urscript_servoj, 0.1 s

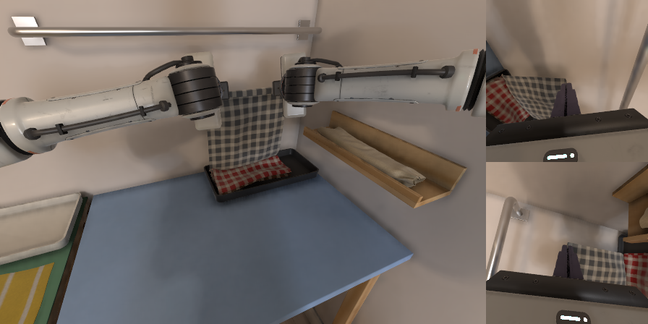R joints 116 16 -117 73 40 -51 -5, 788 -120 282, 97 -7 -24, -24 -10 -96, 3. L joints 100 22 -86 93 27 -78 -6, 701 82 287, 96 7 -26, 25 10 96, 2. Torso joints 197. Base. Head 0 32. Camera 159 0 427, 85 0 -53, 0 -100 0
servoj([2.0230, 0.2868, -2.0483, 1.2757, 0.6933, -0.8892, -0.0899]) # right
rq_move(250) # right
servoj([1.7477, 0.3862, -1.5042, 1.6185, 0.4681, -1.3655, -0.1073]) # left
rq_move(251) # left
set_torso([0.197])
set_base([0.000, 0.000, 0.0000])
set_head([0.0017, 0.5607])

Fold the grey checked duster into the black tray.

servoj([2.0326, 0.3045, -2.0481, 1.3151, 0.6969, -0.9062, -0.0900]) # right
rq_move(252) # right
servoj([1.7465, 0.3836, -1.5023, 1.6375, 0.4693, -1.3871, -0.0994]) # left
rq_move(255) # left
set_base([0.000, 0.000, 0.0001])
